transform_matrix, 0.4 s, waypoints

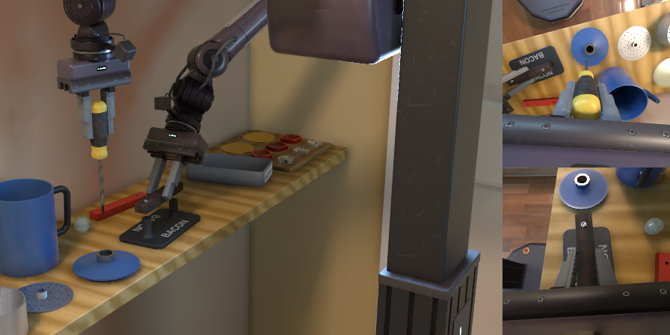R 426 -3 930, -8 67 -74, 99 12 0, 24. L 418 169 1098, 0 0 -100, 31 95 0, 28. Base. Camera -477 1169 1500, 48 -81 -33, -86 -52 1
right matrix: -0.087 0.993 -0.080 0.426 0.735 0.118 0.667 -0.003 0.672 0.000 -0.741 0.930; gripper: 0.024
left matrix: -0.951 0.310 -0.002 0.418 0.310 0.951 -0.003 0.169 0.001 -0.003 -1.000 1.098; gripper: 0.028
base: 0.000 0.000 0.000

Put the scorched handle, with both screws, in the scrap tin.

right matrix: 0.218 0.955 0.201 0.441 0.708 -0.297 0.641 -0.112 0.672 0.003 -0.740 0.943; gripper: 0.000
left matrix: -0.951 0.310 -0.002 0.418 0.310 0.951 -0.003 0.168 0.001 -0.004 -1.000 1.098; gripper: 0.000
